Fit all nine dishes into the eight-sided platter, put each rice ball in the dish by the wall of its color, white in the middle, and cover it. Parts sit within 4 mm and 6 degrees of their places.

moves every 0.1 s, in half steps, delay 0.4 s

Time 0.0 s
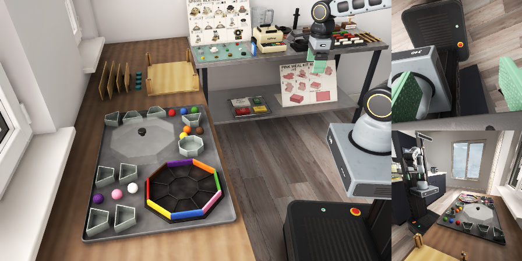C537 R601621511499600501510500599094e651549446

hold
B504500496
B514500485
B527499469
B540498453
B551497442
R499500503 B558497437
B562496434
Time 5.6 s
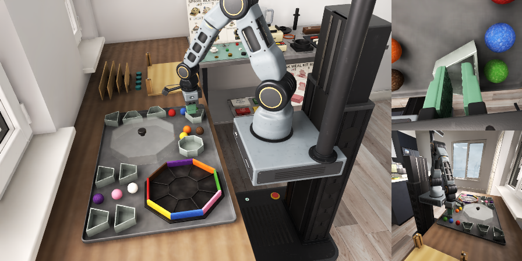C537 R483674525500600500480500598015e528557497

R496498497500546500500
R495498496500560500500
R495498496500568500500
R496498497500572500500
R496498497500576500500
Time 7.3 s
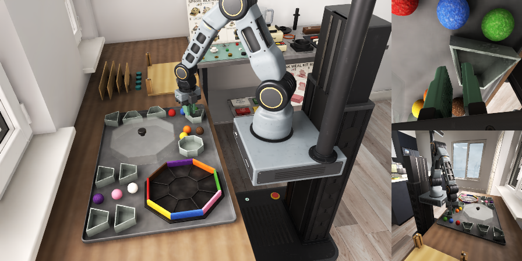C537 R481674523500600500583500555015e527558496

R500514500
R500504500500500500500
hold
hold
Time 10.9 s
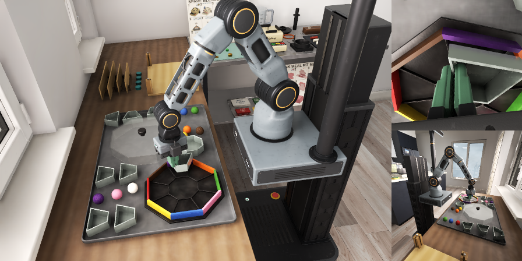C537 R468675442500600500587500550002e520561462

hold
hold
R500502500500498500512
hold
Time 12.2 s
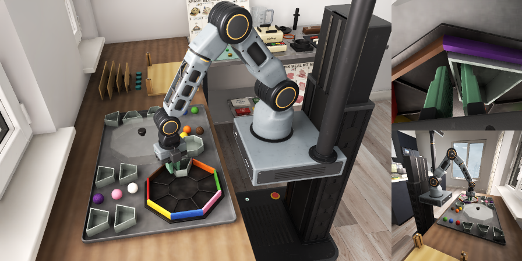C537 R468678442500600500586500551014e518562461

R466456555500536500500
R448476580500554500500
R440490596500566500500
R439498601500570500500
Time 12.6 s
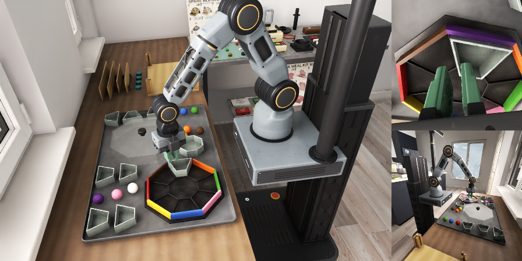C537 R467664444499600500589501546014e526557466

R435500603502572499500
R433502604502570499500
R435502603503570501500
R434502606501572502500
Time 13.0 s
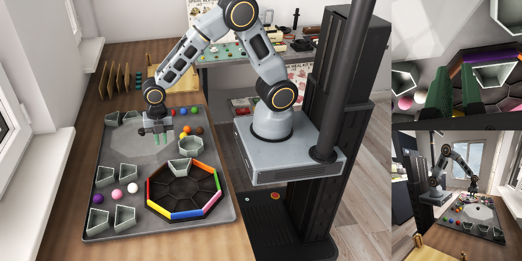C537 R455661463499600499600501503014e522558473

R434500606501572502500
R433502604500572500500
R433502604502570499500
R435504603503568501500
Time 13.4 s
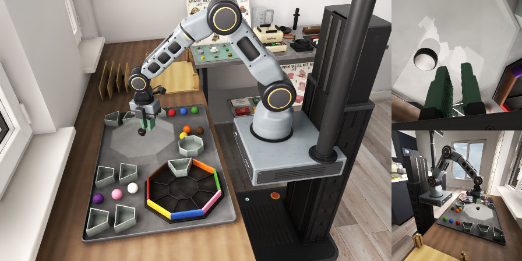C537 R442661486500600500588500452014e513564481

R438506600501568502500
R445518584501558502500
R460534560501542502500
R477544533503524501500
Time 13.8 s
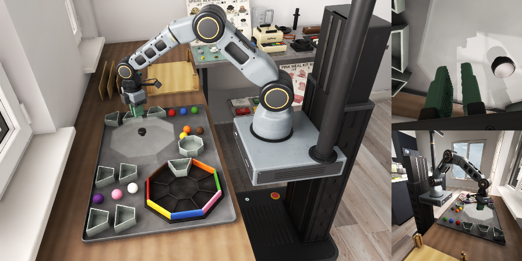C537 R428661508500600500552500415014e503574491

R491548512
R498536501
R499518498
hold
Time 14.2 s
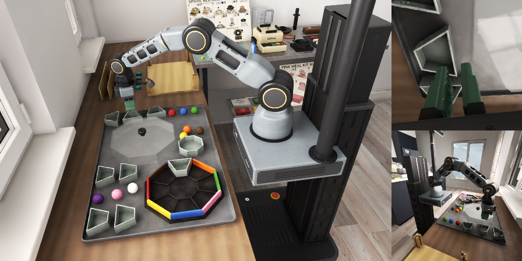C537 R420667522500600500522500402014e495586498

hold
hold
R500516500
R500532500
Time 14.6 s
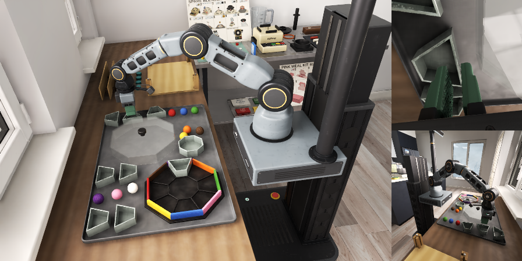C537 R419672522499600501521501402014e494588498

R501538502
R503534501500500500486
R500520500
hold
hold
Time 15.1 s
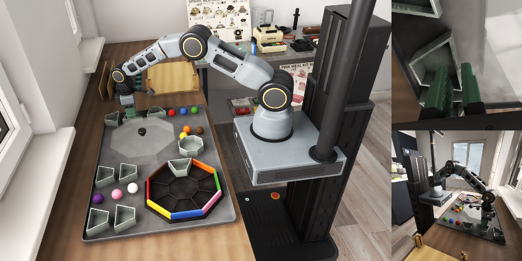C537 R419676522499600501521501402014e493591499

hold
hold
R500494500
R500472500
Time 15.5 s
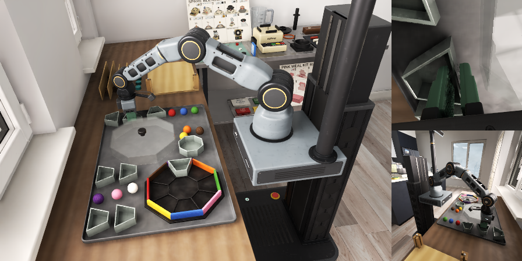C537 R419680523499600501521501402003e492592499

R502446499
R502426499
R502422499
R509424491500492500500
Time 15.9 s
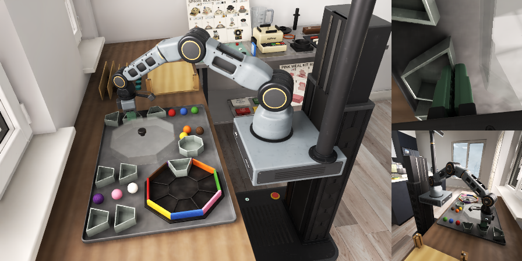C537 R419679523499600501521501402002e493591499

R522432477500480500500
R547452452500460500500
R570476428499440498500
R584492416499428498500
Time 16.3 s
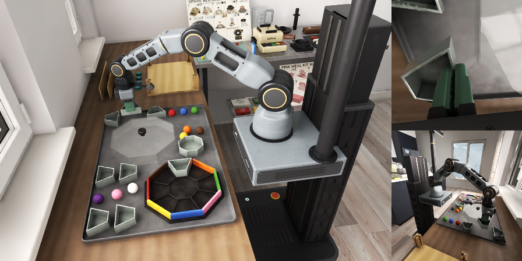C537 R420663522499600501522501402002e497583497

R585498413499426498500
R585500413499426498500
R587500412499424498500
R587500412499426498500
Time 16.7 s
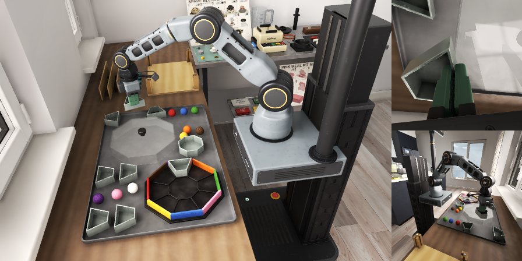C537 R431655510499600501554501416002e508568490

R587500412499426498500
R585500413500426500500
R587500412500424500500
R585500413499424498500
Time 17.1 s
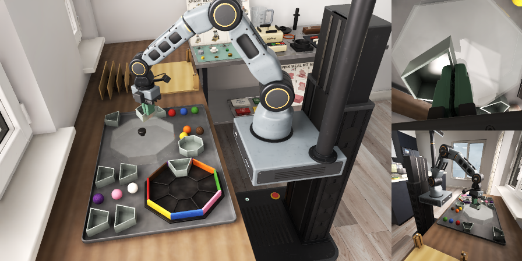C537 R449655491499600500590501457002e522558482

R583500414499426498500
R583500414499426498500
R583502414499426498500
R577510420497430499500
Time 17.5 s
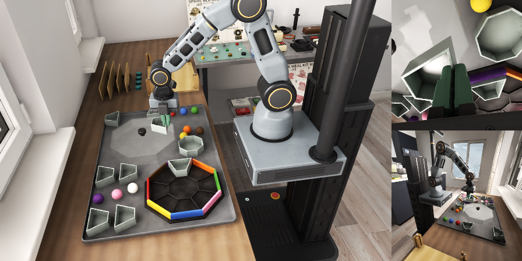C537 R467655472499600501599501510002e536552476

R570518428497438499500
R548534449500458500500
R522548474500480500500
R506554490
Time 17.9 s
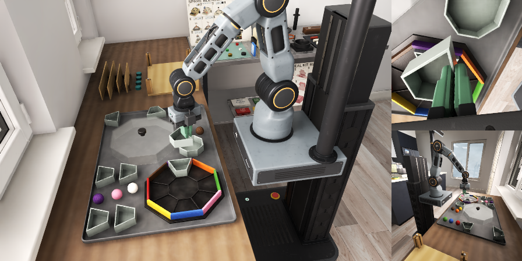C537 R485655454499600501580500560002e547549474

R501546497
R500526500
R500508500
hold
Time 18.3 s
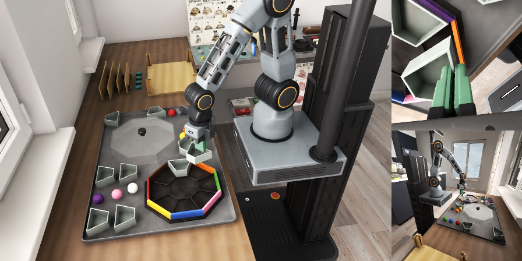C537 R493663445499600500561500579002e543550470

hold
R499518498500498500500
R501534497
R502536499
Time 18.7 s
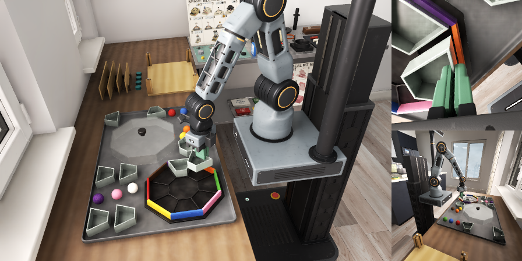C537 R494668445499600500561501579002e540551468

R502530499
R500524500
R500520500
R500510500
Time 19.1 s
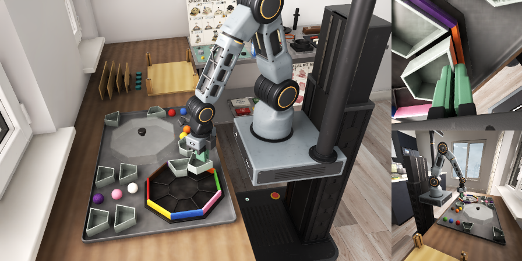C537 R494673444499600500560500580002e536553466

hold
hold
hold
R500500500500500500512
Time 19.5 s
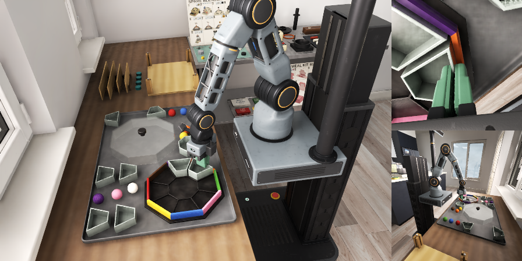C537 R494678444499600500560501580002e532555464

hold
hold
hold
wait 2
R497486504
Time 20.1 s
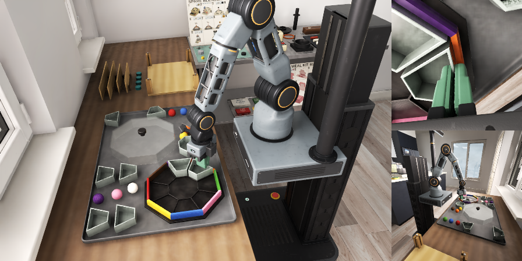C537 R494678444499600500560501580008e532555464

R495462507
R479454525
R456466553
R438484574
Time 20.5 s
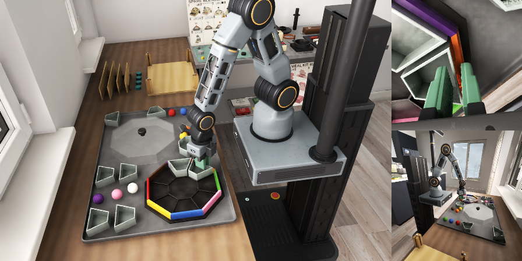C537 R494677444499600500560500580014e533554464

R432498580
R442512570
R459526550
R478526528
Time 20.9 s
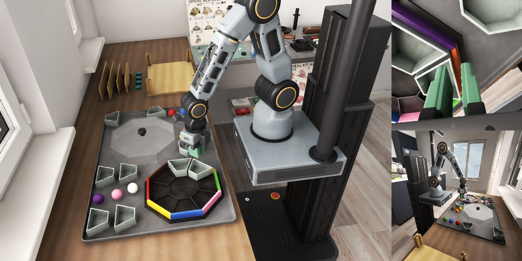C537 R485670454499600500560501580014e535552470

R491514509
hold
hold
R500514500
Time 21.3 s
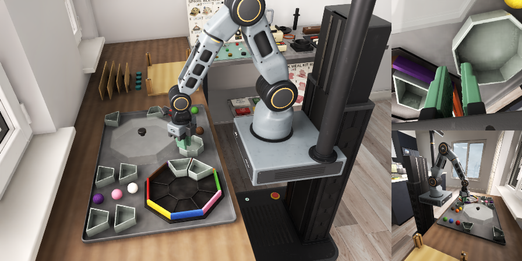C537 R476674466499600500560501580014e527556473

R500526500
R500532500
R500528500500502500486
R500516500
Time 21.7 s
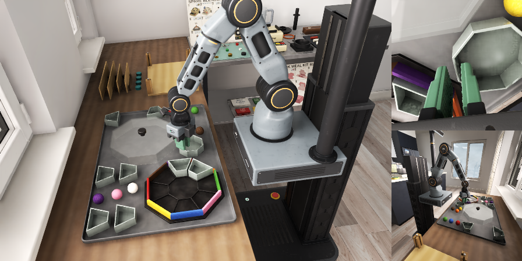C537 R476675466499600500560501580014e526556473

hold
hold
hold
hold
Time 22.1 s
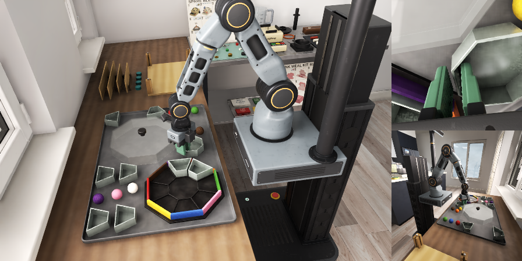C537 R476681466499600500561500579014e521559472

hold
hold
R500496500
R500472500
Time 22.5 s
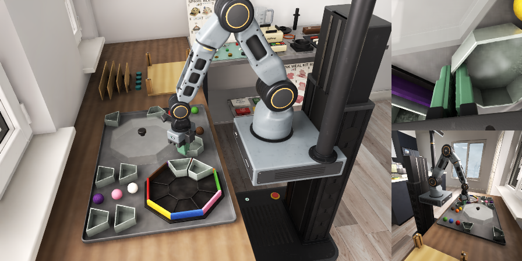C537 R476681466499600500561500579004e521559472

R500446500
R501430497
R501426488
R496440454
R489462417
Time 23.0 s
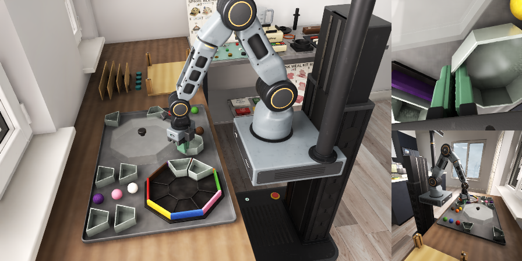C537 R476675466499600500561501579003e526556473

R486482389
R487494380
R486500373
R485504372
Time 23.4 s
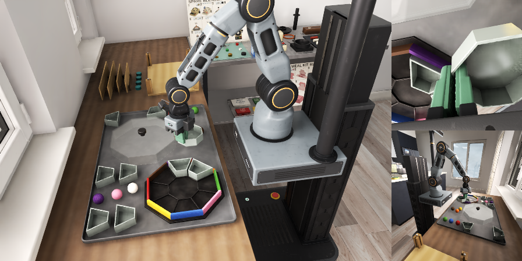C537 R475662456499600500561500579003e534553471

R486510382
R491520398
R494534435
R496542468
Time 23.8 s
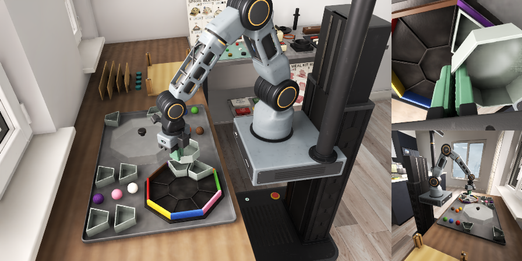C537 R472662430499600500561500579003e529556461

R497530490
hold
hold
hold
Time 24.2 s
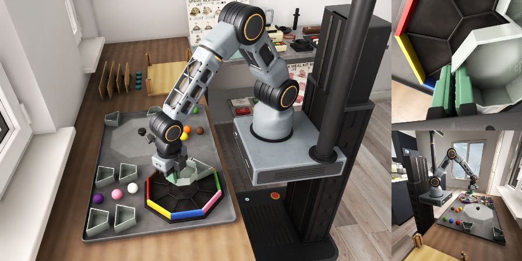C537 R470668415499600500561500579003e523562452

R500518500
R500534500500498500500
R501538502
R501530502
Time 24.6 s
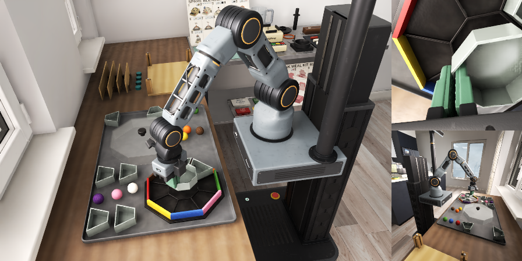C537 R470669414499600500561501579003e523563451

R501524502
R500518500
R500510500
hold
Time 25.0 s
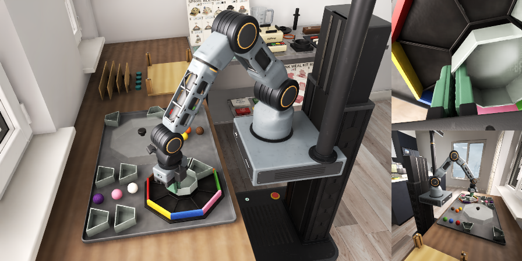C537 R470676415499600500560501580003e519566449

R500500500
hold
R500500500500500500510
hold
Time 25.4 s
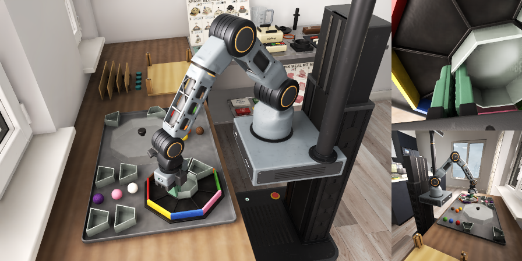C537 R470679415499600500560501580003e518567448

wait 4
R500496500
R497472499
R489450497500498500500
R455450488502490504500
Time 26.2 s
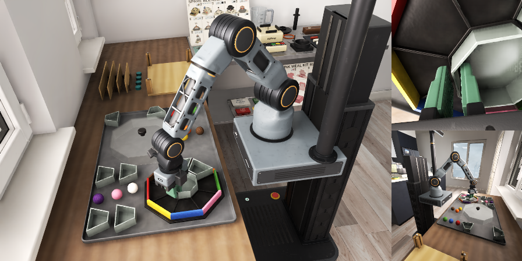C537 R470679415499600500560501580013e518567448

R419464476504484507500
R391484466507478508500
R378494464506476511500
R376500465506476511500
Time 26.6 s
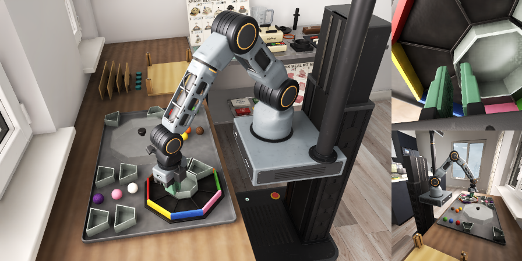C537 R468672414499600500559501581013e520565450

R375500463504474512500
R380504463504474512500
R386510466504476512500
R415522473502484508500
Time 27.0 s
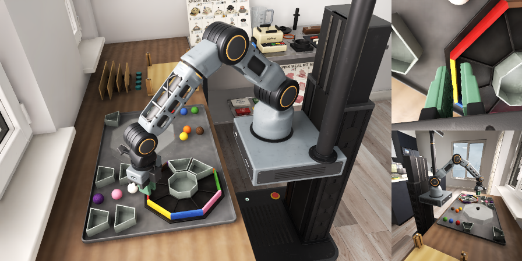C537 R445669407492600503545501589013e509578445

R447530481501490506500
R475522491500494504500
hold
hold
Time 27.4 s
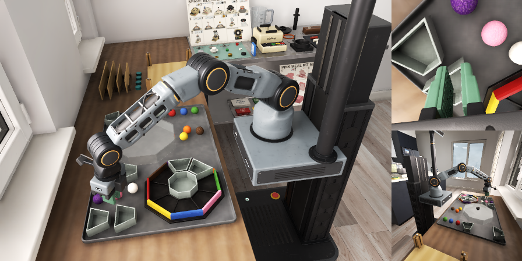C537 R420670400484599505529500596013e497599440

hold
R500514500
R500526500
R500532500
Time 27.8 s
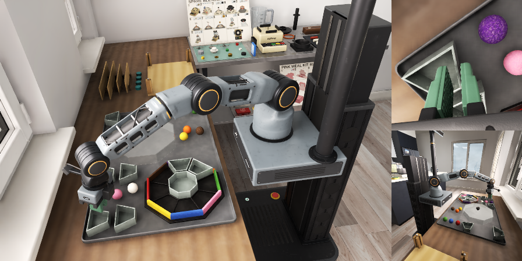C537 R416673399482598504526500597013e496604439

R500528500500500500486
R500516500
hold
hold
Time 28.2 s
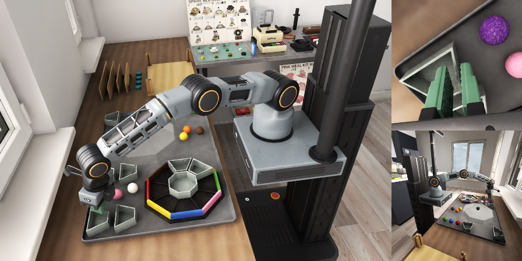C537 R416677399482598504526500597013e495606438

hold
hold
R500496500
R500472500
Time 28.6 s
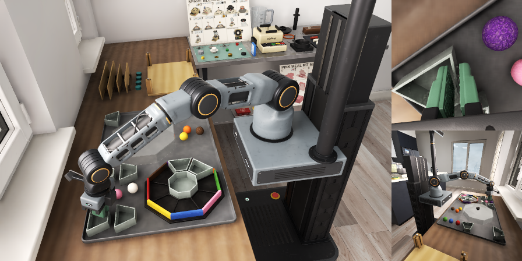C537 R416680399482598504526500597003e495608438

R501446502
R512428505500494500500
R525432509499486498500
R549452515500474500500
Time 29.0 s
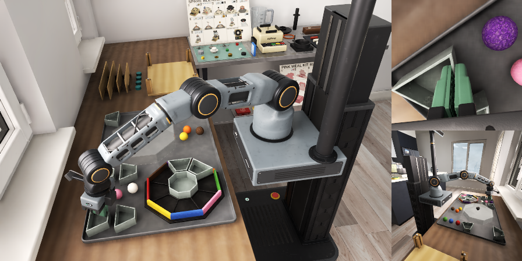C537 R416679399482598504526500597002e495607438

R574476524500462500500
R593490529500454500500
R609494534501446497500
R618500538501440497500
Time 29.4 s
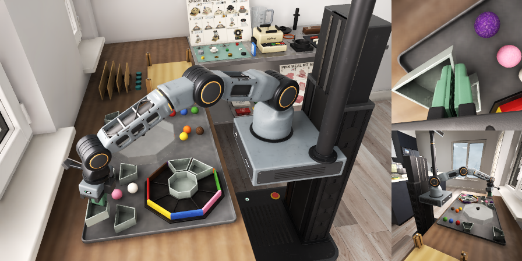C537 R419665400482598503519501598002e500591441

R618506538500440500500
R602516533500448500500
R569528522501464497500
R538530511501480497500
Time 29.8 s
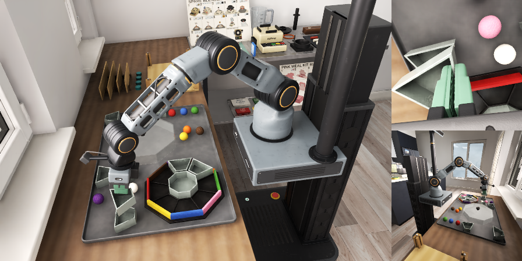C537 R440663406482598496482500598002e514570448

R514518504
hold
hold
hold
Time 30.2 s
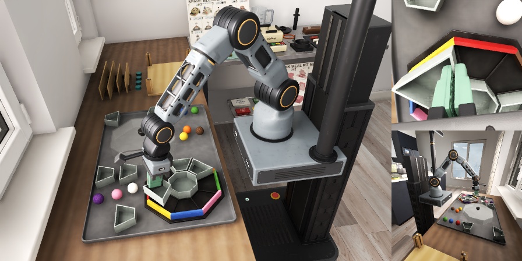C537 R458667412484598491451500587002e521564452

R500518500
R500534500500498500500
R500536500
R503530501
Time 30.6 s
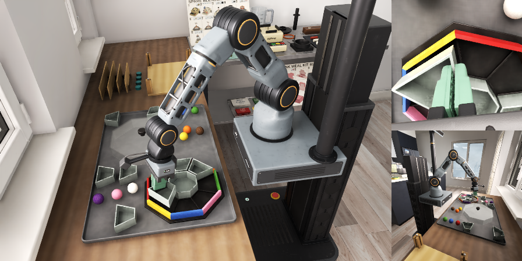C537 R459669412484598491450500587002e521564452

R500524500
R500520500
R500510500
hold
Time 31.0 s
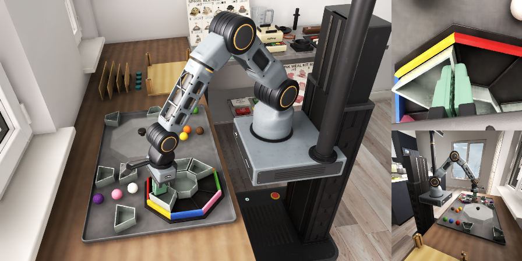C537 R459676412484598491449500586002e518567450

hold
R500502500500500500512
hold
hold
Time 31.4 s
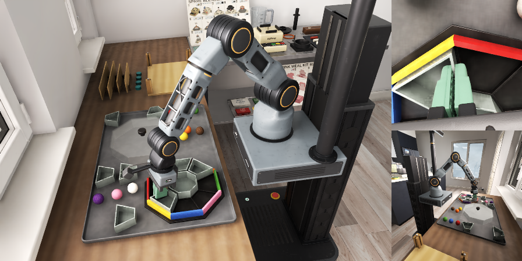C537 R459678412484598490449500586002e517568449

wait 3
R500494500
R498472501
R491450505502500499500
R461450516503500496500
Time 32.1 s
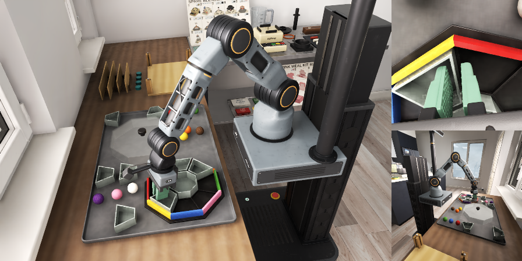C537 R459679412484598491449500586014e517568449

R427464528503500494500
R402482537504500491500
R391494543506502490500
R388500545508502489500
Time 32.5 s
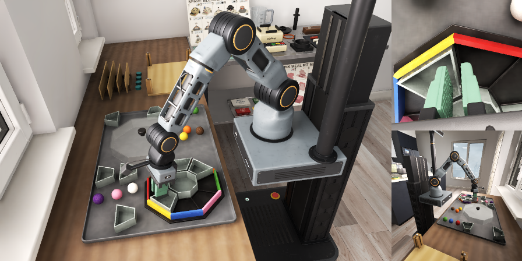C537 R458672413485598491449500586014e518566452

R384502547506500490500
R391506543505500493500
R400512538505500493500
R428526527504500495500
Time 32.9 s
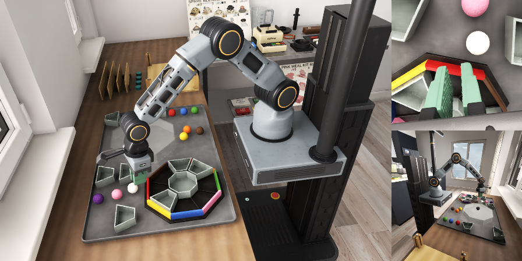C537 R437668421492600495450500587014e505576454

R462534514504500498500
R484522504
hold
R500500500
